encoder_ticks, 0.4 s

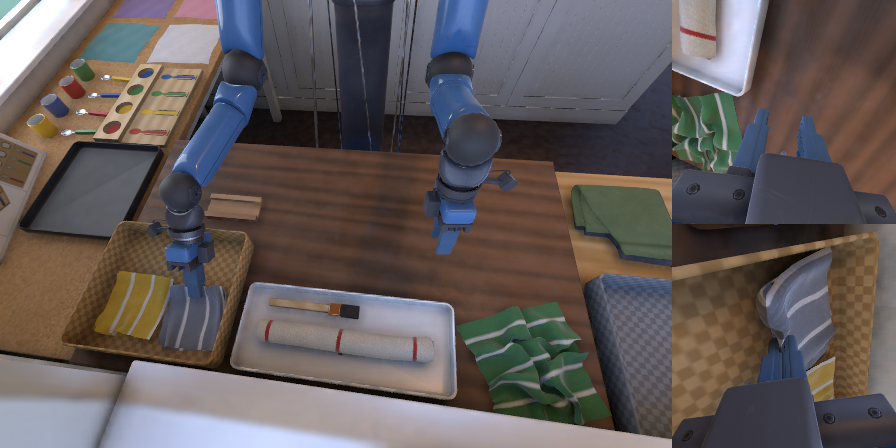R joints 10 19 72 9 -51 -103, 684 -294 861, 64 2 -77, 77 -1 64, 4. L joints -1 14 104 -1 -103 -83, 558 211 953, 25 1 -97, -96 -11 -25, 32. Torso joints 736. Base. Camera 861 80 1540, -47 -12 -87, -13 99 -6
2163,2260,2863,2155,1463,872,4,2038,2204,3227,2039,881,1101,32,736,0,0,2048

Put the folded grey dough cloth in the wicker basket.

2164,2254,2867,2157,1467,870,2,2038,2204,3227,2039,881,1101,32,736,0,0,2048
